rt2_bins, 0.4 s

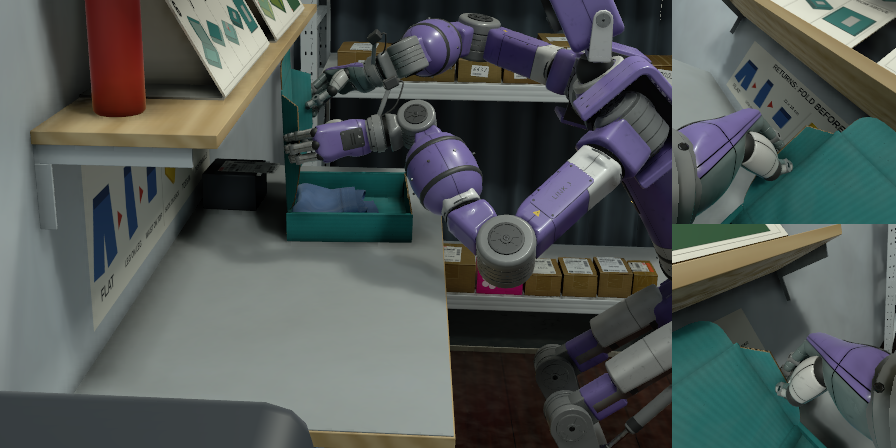R 667 -151 197, 69 45 -57, 55 -84 0, 0, tips 16 43 122, 21 56 125, 5 57 124, -12 52 121. L 666 137 196, 81 -53 -26, -55 -83 0, 0, tips 15 -41 124, 21 -54 126, 4 -55 126, -13 -56 122. Base. Camera 468 1906 655, 6 -94 -33, -100 -7 1

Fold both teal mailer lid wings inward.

0 128 128 128 128 128 128 255 127 124 130 128 130 128 128 130 128 127 129 129 128 128 128 129 127 128 245 127 135 129 128 122 129 128 124 128 128 124 129 128 128 128
